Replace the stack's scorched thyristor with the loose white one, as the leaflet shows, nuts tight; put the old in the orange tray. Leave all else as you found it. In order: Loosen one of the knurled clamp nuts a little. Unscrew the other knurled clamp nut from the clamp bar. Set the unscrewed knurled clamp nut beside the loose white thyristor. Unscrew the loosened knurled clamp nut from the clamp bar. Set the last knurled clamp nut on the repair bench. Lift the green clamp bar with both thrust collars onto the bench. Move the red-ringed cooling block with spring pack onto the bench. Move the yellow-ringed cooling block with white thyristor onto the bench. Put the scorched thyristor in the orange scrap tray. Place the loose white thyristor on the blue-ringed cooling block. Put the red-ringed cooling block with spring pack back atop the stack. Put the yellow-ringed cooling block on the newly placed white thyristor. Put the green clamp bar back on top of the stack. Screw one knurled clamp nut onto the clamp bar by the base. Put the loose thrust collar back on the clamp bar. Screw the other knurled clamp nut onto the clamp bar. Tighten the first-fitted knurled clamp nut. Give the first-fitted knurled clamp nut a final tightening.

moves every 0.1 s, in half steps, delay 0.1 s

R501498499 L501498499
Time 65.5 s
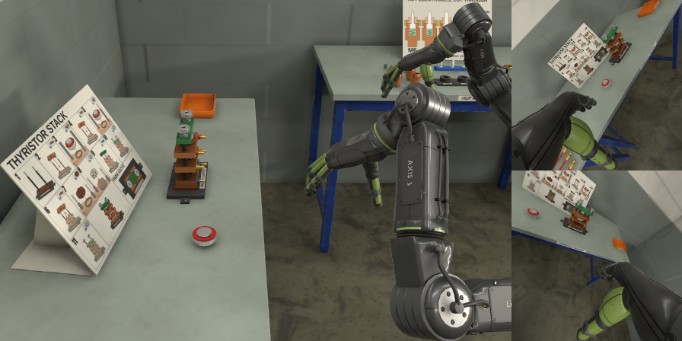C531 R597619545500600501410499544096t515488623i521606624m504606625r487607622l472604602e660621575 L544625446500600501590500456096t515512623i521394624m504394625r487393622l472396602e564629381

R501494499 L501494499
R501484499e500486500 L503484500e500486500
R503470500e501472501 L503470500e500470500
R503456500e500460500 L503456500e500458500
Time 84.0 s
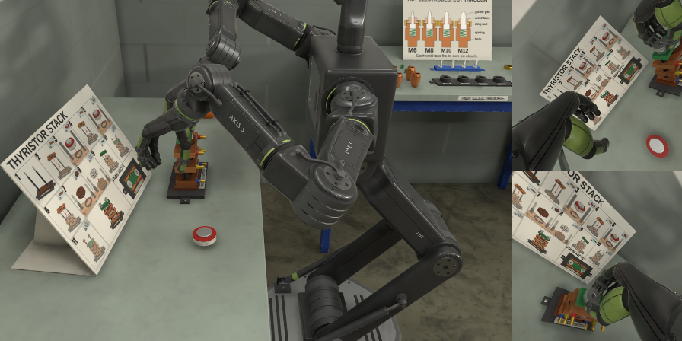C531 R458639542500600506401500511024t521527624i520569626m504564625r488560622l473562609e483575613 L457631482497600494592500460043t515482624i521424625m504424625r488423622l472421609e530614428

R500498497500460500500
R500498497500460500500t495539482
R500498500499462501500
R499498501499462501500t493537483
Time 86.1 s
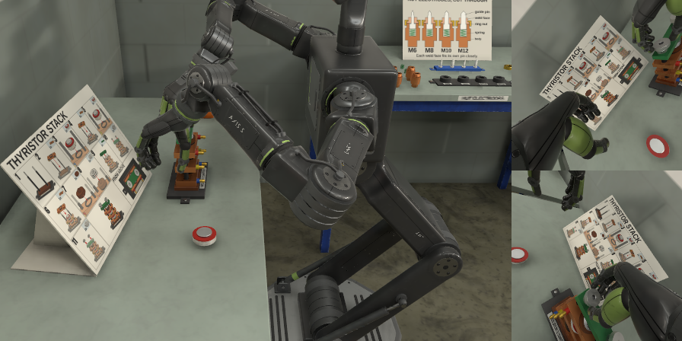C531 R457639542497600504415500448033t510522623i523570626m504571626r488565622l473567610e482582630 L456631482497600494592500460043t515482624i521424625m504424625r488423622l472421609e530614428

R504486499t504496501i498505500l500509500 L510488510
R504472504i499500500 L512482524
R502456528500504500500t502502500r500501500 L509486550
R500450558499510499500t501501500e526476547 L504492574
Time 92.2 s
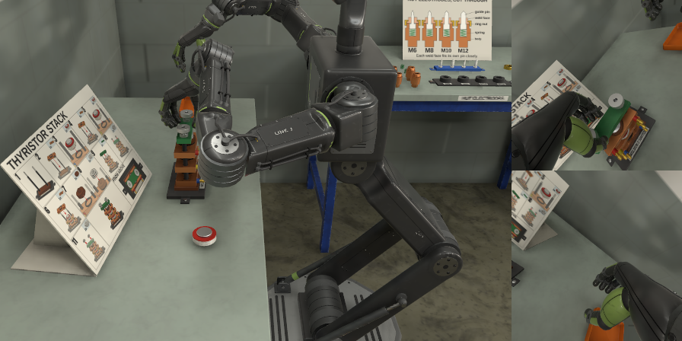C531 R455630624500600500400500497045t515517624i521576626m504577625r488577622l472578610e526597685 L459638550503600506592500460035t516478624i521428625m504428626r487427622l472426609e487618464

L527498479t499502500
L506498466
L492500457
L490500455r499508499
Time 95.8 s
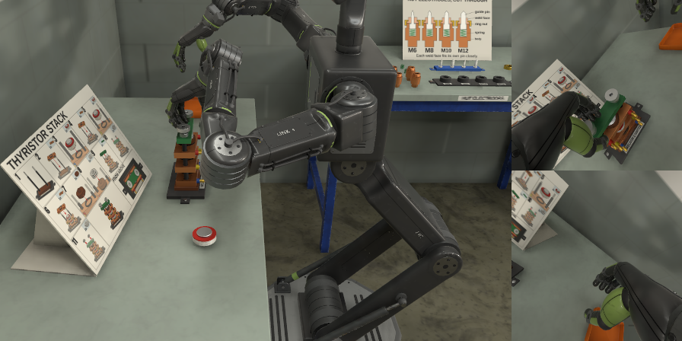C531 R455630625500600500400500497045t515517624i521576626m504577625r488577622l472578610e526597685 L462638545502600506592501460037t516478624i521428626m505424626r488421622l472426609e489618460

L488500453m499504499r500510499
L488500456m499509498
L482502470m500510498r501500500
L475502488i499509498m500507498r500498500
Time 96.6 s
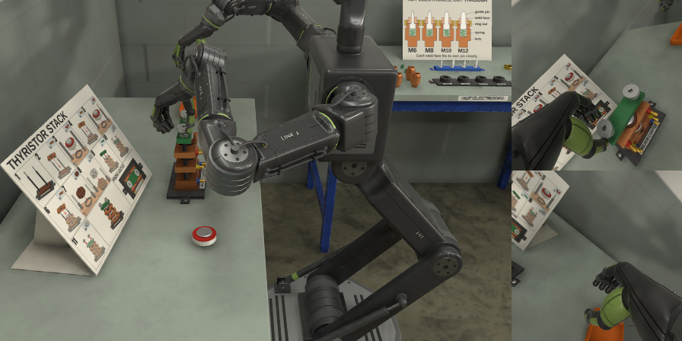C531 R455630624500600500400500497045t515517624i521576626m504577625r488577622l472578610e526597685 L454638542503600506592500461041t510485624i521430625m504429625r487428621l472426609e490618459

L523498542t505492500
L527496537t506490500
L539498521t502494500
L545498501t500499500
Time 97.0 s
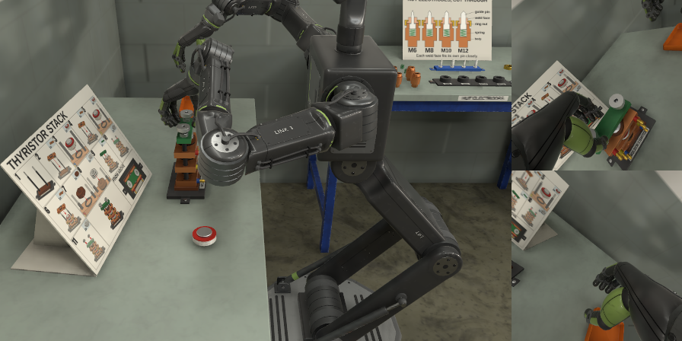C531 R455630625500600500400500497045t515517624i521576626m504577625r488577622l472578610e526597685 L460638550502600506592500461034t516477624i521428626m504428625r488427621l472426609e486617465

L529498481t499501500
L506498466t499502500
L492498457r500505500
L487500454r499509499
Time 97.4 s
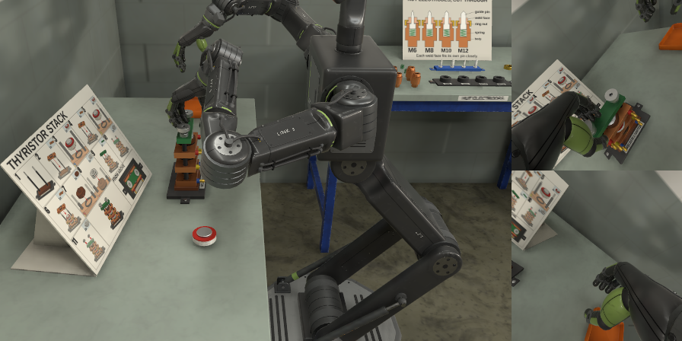C531 R455630625500600500400500497045t515517624i521576626m504577625r488577622l472578610e526597685 L463638546502600506592501460036t515478624i521428626m504426626r488420622l472426609e488618462

L484500457493498501500r500510499
L484500469486498505500m499508498r500507499
L487500493481498507500m500509498r501500500
L493500515481500507500i499506499m500504499r500497500
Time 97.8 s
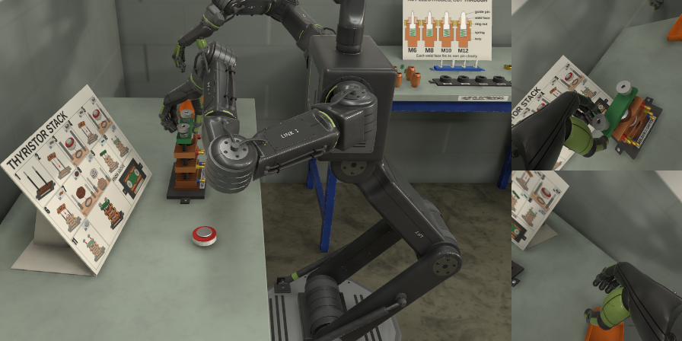C531 R455630624500600500400500497045t515517624i521576626m504577625r488577622l472578610e526597685 L458638540499600499592501460037t515479624i521424626m504429625r488430621l472426609e490616459

L497498517489500505500i499506499m500500501
hold
Li500499500m500498500
hold
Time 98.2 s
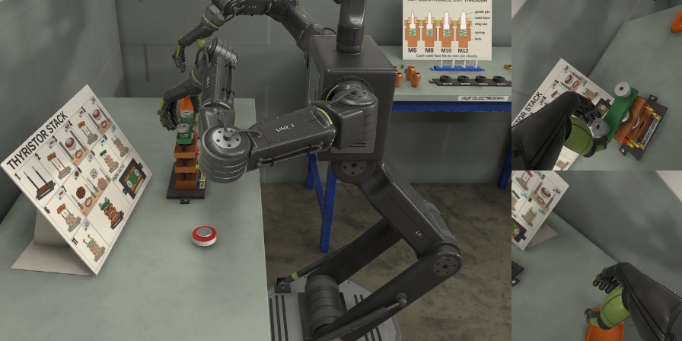C531 R455630624500600500400500497045t515517624i521576626m504577625r488577622l472578610e526597685 L458638542497600493592501460035t515479624i521429625m504428626r488427621l472426609e488615463

L500498500
L493498510507500496500
L488500520514500495500
L501500527519500493500
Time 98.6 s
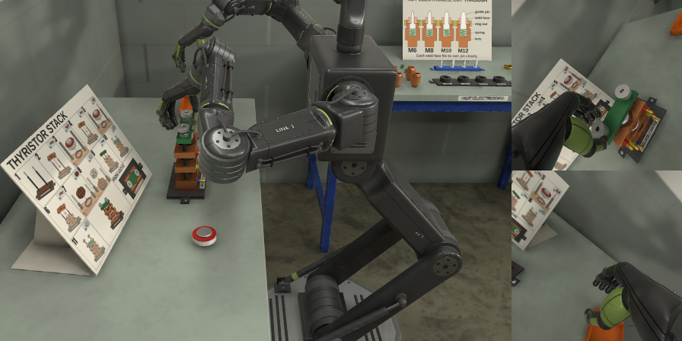C531 R455630624500600500400500497045t515517624i521576626m504577625r488577622l472578610e526597685 L456638545499600498592500460039t515482625i521428625m504428625r488427621l472426609e487616464

L518498533517500495500
L535498522510500496500
L544498505
L530498482
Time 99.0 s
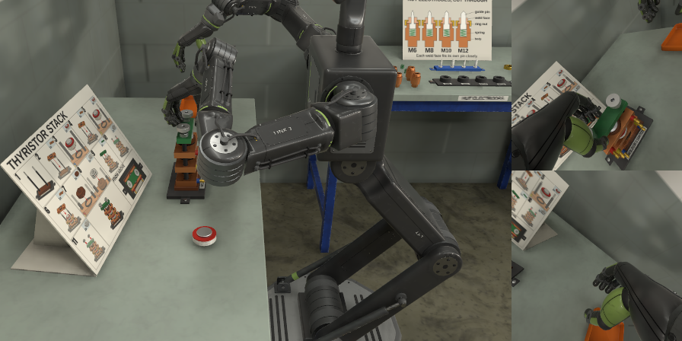C531 R455630624500600500400500497045t515517624i521576626m504577625r488577622l472578610e526597685 L461638550502600506592501460036t515479624i521428625m504428625r488427621l472426609e486618465

L508498468
L492500457r500505500
L488500453r499508499e523500464
L488500450m500504500r500509499e525496465
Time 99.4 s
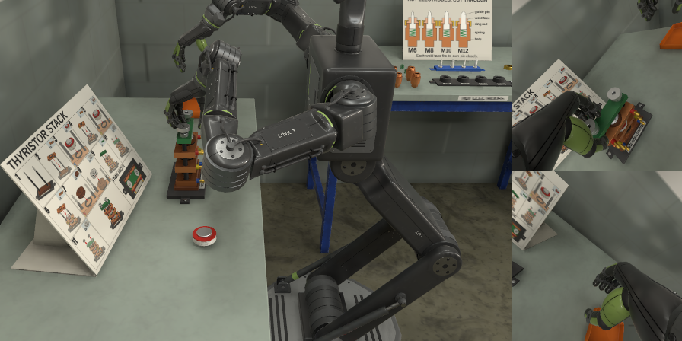C531 R455630625500600500400500497045t515517624i521576626m504577625r488577622l472578610e526597685 L461637543501600507591501460040t515479624i521428625m504421626r487425622l472426609e490619458

L488500456m499508499r500506499
L481500471i499506500m500510499r501500500
L473502489i499510499m500506499r500498500
L473500512i499510499m500501500
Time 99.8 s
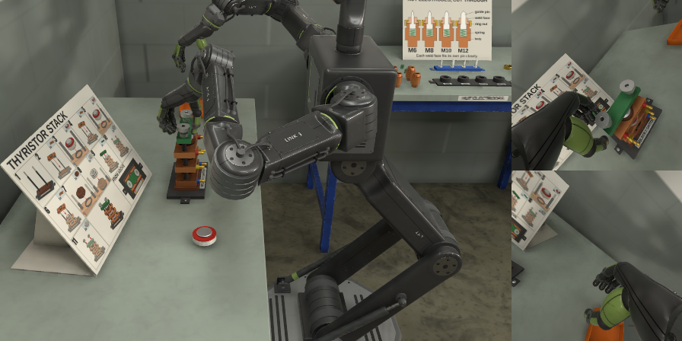C531 R455630624500600500400500497045t515517624i521576626m504577625r488577622l472578610e526597685 L457638538502600506592501460035t515479624i521427626m504430625r488429621l472426609e493619455

L478498529i500503499m500498500
L494498537i500499500
L510498540
L523498542t506492500i500498501m500499500
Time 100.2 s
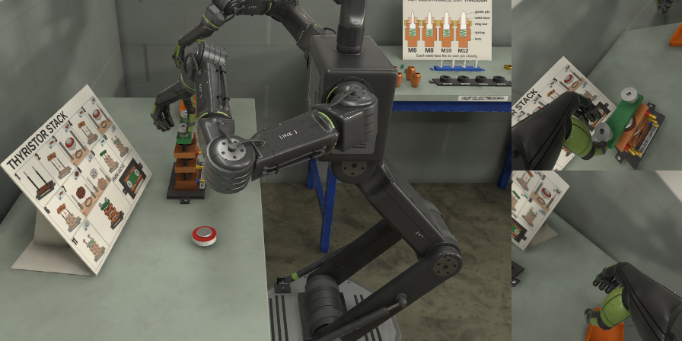C531 R455630624500600500400500497045t515517624i521576626m504577625r488577622l472578610e526597685 L455638544502600506592500460043t511487625i521429625m504428625r487427621l472426609e489618461

L529498539t506489499
L539498521
L545498501t500499500
L529496481t499502500
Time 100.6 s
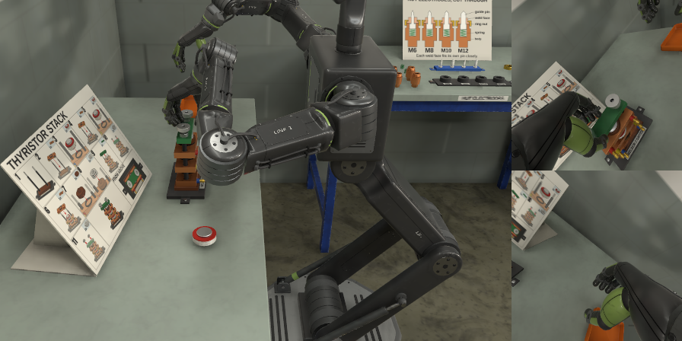C531 R455630625500600500400500497045t515517624i521576626m504577625r488577622l472578610e526597685 L462638550502600506592501460034t516477624i521428626m504428625r487427621l472426609e487618465

L506498466
L492500457t499501500
L488500453r499508499
L488500453r500509499
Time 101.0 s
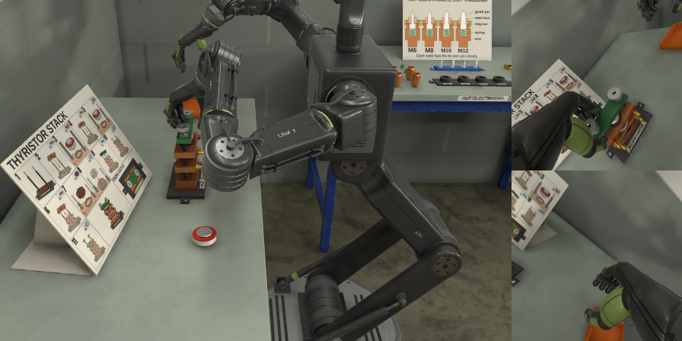C531 R455630625500600500400500497045t515517624i521576626m504577625r488577622l472578610e526597685 L461637543501600506591501460039t515479624i521428626m505421626r487425622l472426609e490619458

L488500456m499509499
L481502468i499505499m500510498r501500500
L475502488i499509498r500498500
L473500512i499509498m501500500
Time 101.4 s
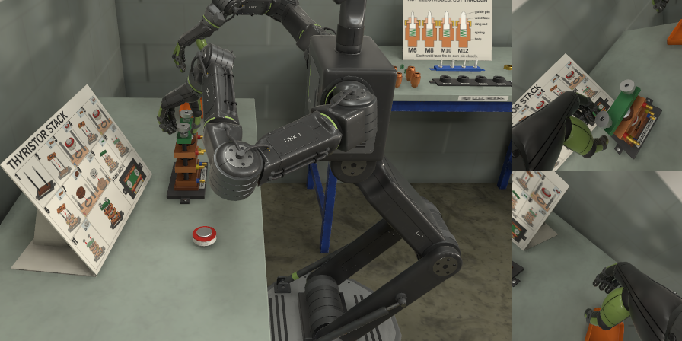C531 R455630624500600500400500497045t515517624i521576626m504577625r488577622l472578610e526597685 L457638538502600506592501460035t515479624i521426625m504430625r488428621l472426609e493619455

L478498529m500498500
L492498538i500500501
L510498540i500498501m500499500e480492531
L523498542t506493500e482490525
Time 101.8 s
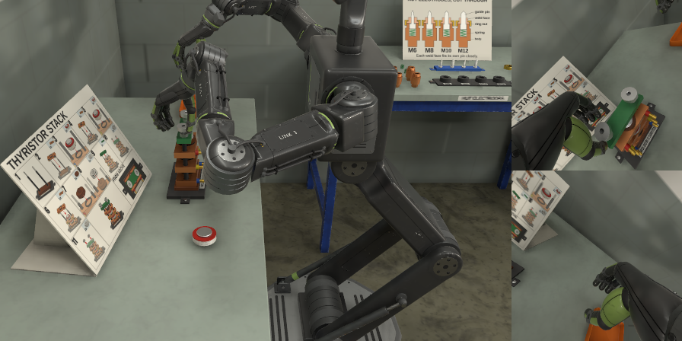C531 R455630624500600500400500497045t515517624i521576626m504577625r488577622l472578610e526597685 L455638544502600506592500460043t510487624i521429625m504428625r487427621l472426609e489619461

L527498537t507490500
L538498522t503494500
L544498502t500499500
L530496482t499501500
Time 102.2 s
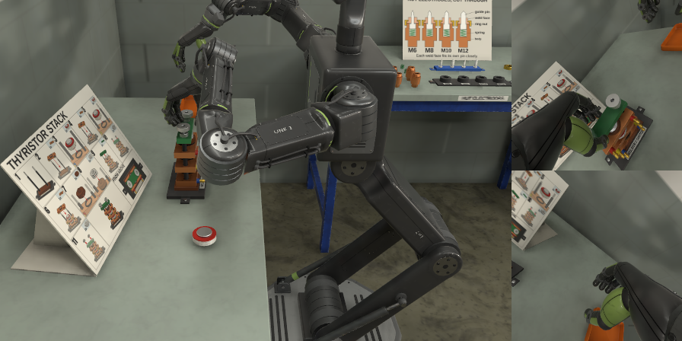C531 R455630625500600500400500497045t515517624i521576626m504577625r488577622l472578610e526597685 L462638550502600506592501460034t516477624i521428625m504428625r487427621l472426609e486617465

L506496466
L492498457r500504500
L488500453r499508499
L487500452m499503500r500509499
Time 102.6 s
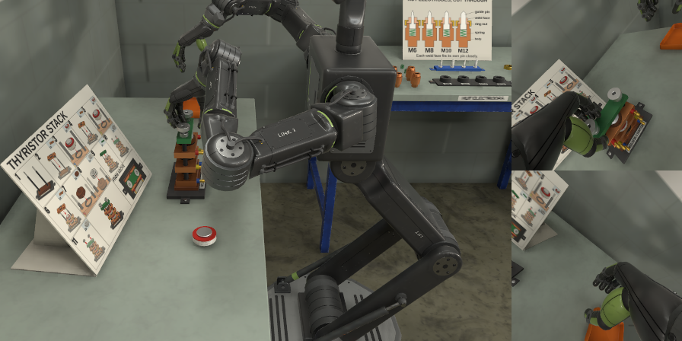C531 R455630625500600500400500497045t515517624i521576626m504577625r488577622l472578610e526597685 L461637544501600506591501459039t516478624i521428625m505421626r487424622l472426609e490618459

L488500456m498508499r500506499
L481502468m499509498r500501500
L475502488i499509499m500506499r500498500
L473500512i499509499m500501500
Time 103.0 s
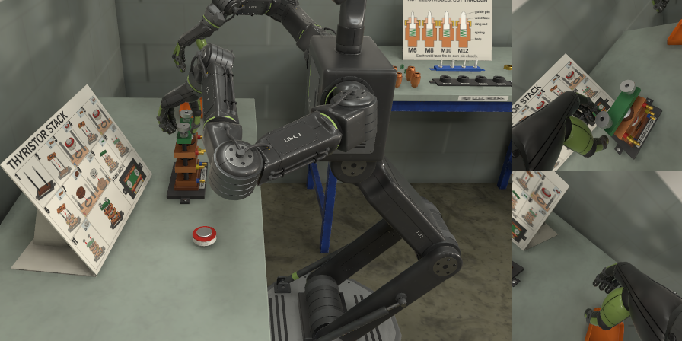C531 R455630624500600500400500497045t515517624i521576626m504577625r488577622l472578610e526597685 L457637538502600506592501460037t515478624i521424626m504429625r487429621l472426609e493619455

L478498529i500503500m500498501
L495498538i500499500
L510498540
L523498542t505492500
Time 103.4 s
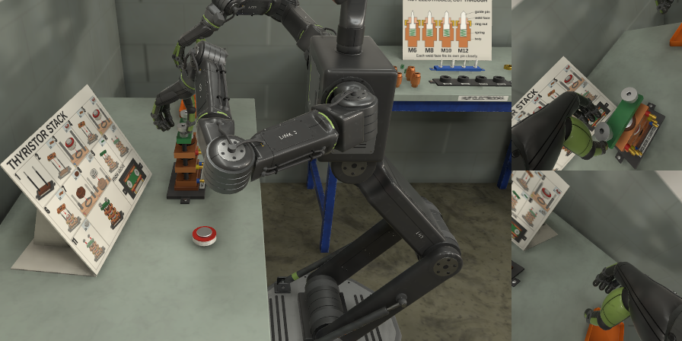C531 R455630624500600500400500497045t515517624i521576626m504577625r488577622l472578610e526597685 L455637544502600506592500460043t511487625i521428625m504428626r487427621l472426609e489619461

L527498537t506490500
L539498521t503493499
L544498502t500499500
L530498482t499501500
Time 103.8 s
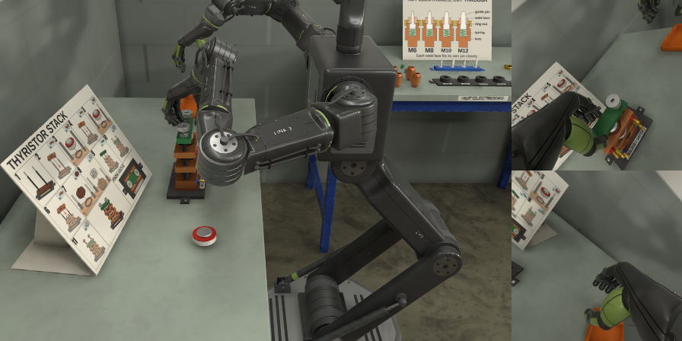C531 R455630625500600500400500497045t515517624i521576626m504577625r488577622l472578610e526597685 L462637550502600506592501460033t516476624i521428625m504428626r487427621l472426609e486618465

L506498466
L492500457r500504500
L488500453r500508499
L488500453m500504499r500509499
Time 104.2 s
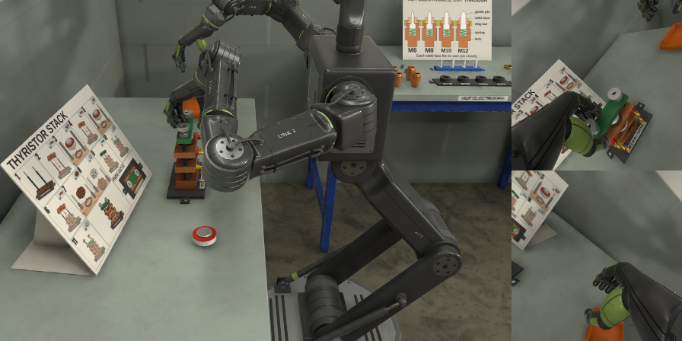C531 R455630625500600500400500497045t515517624i521576626m504577625r488577622l472578610e526597685 L461637544501600506591501460038t515478624i521428625m504422627r487422622l472426609e489619461

L488500456m500508498
L482500473m500509498r500500501
L476500492i499509499r500498500e499498501
L474500514i500508499m500500501r500498500e488492514
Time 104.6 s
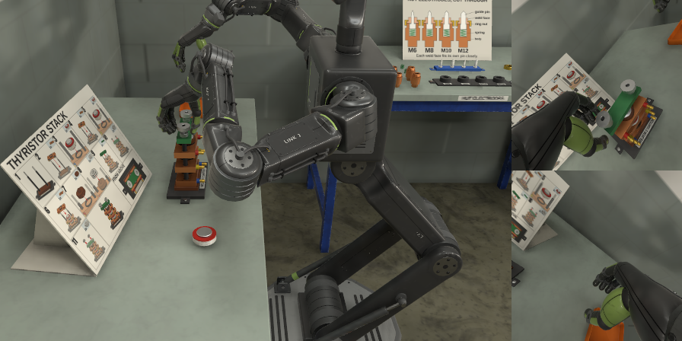C531 R455630624500600500400500497045t515517624i521576626m504577625r488577622l472578610e526597685 L457637538502600506592501460035t515478624i521427625m504430625r488428622l472426609e493619455

L477498528i500503500m500498501e480496528
L494498537i500499500m500498500e477500533
L510498540e478496535
L520498541
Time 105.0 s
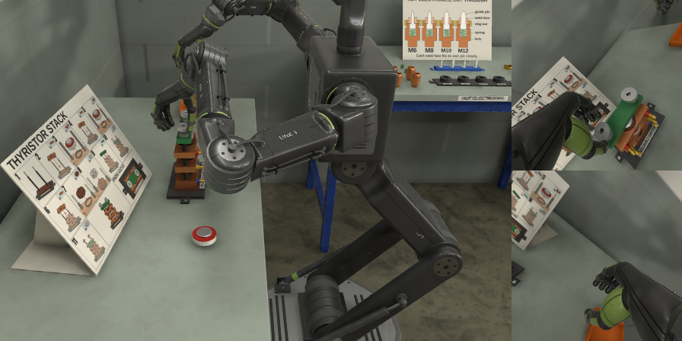C531 R455630624500600500400500497045t515517624i521576626m504577625r488577622l472578610e526597685 L455637543502600506592500460042t512486625i521429625m504428625r488427621l472426609e490619460

L528500535t503490499
L539500518t501495499
L545496501t500499500
L530496482t499501500
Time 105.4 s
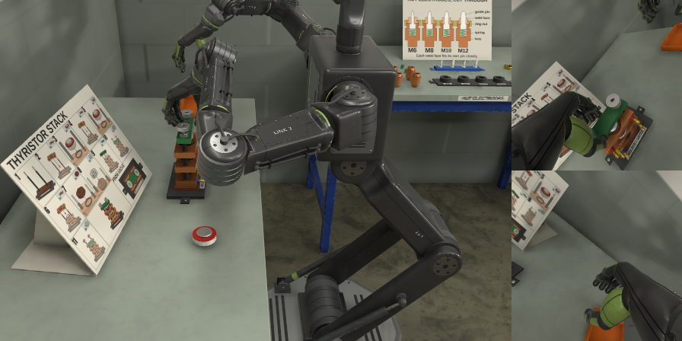C531 R455630624500600500400500497045t515517624i521576626m504577625r488577622l472578610e526597685 L462637550502600506592501460034t516477624i521428625m504428625r488427621l472426609e486618465

L508496468t499502500
L494500459
L488500456r500508499
L484500460493498501500r500509499
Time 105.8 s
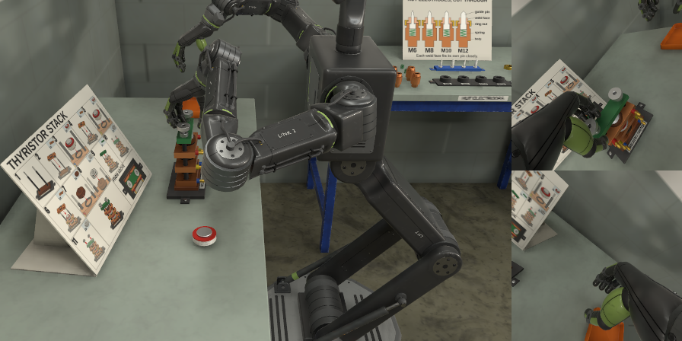C531 R455630625500600500400500497045t515517624i521576626m504577625r488577622l472578610e526597685 L461637543501600506592501460039t515479624i521428625m504421626r487425622l472426609e490619459

R504496496 L484500471486498505500m500509498r500504500
L489500497481500507500m500508499r500499500
L494500517483500505500i500506500m500503500r500498500
L497498517490500504500i500506500m500499501
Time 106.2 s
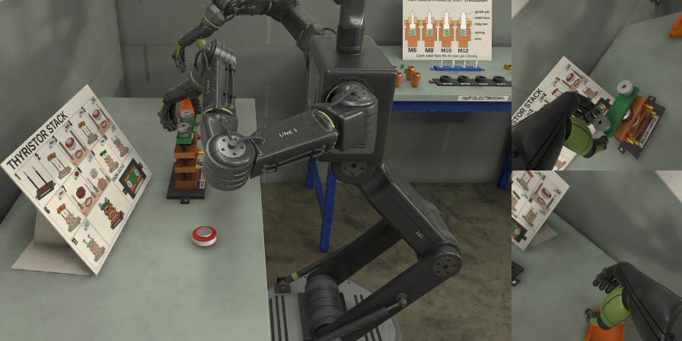C531 R455630624500600500400500497045t515517624i521576626m504577625r488577622l472578610e526597685 L458637541497600495592501460035t515479624i521427625m504430625r487428621l472426609e488616462

L500498506i500502500
Li500499500
Lm500499500
hold
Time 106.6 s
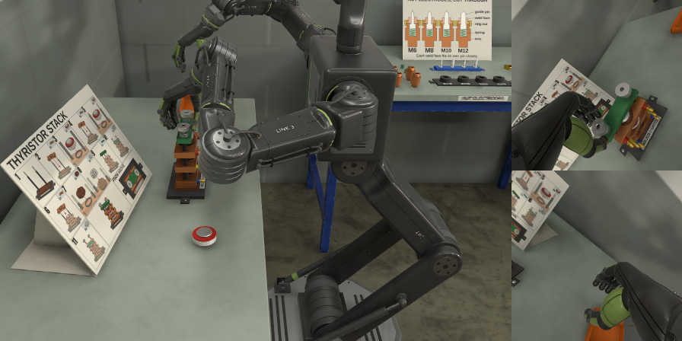C531 R455630624500600500400500497045t515517624i521576626m504577625r488577622l472578610e526597685 L458637542497600494592501460035t515479624i521428625m504428626r487427621l472426609e487616463

hold
Lt500496500i500505500m500506500r500505500l500505500
R501496499
Lt500496500i500505500m500506500l500505500
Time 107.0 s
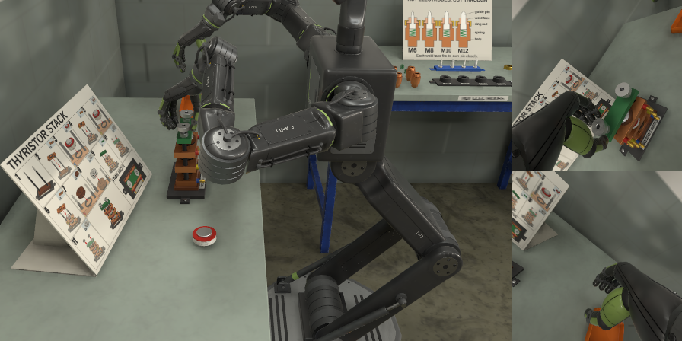C531 R455630624500600500400500497045t515517624i521576626m504577625r488577622l472578610e526597685 L458637542497600494592501460030t515476624i521431626m504432626r487431621l472429609e487616463

R503498497 Lt500501501i500501500r500505500l500505500
Lt501490498i500506498m500503498r500506500l500505500
Lt502479494i500511497m500506497
Lt503470490i499516496m501508497
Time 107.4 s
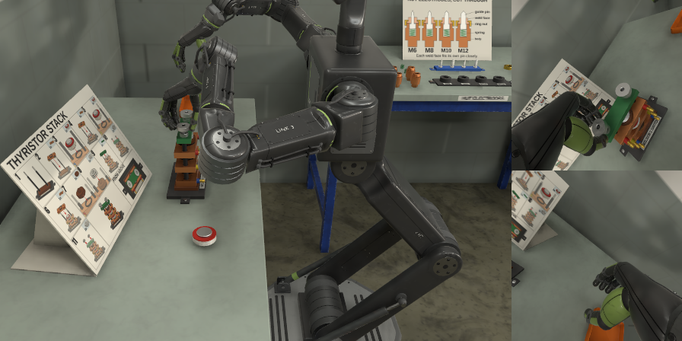C531 R455630624500600500400500497045t515517624i521576626m504577625r488577622l472578610e526597685 L457637542497600494592501460027t515475624i521432625m504433625r487436621l472434609e487616463

L501498499500496500500t502473490
L501498499500482500500t502473491i499517495m501510497r500502500l501502500
L501498499500466500500i499518494e487480524
L500498500500450500500m500511496e485454528
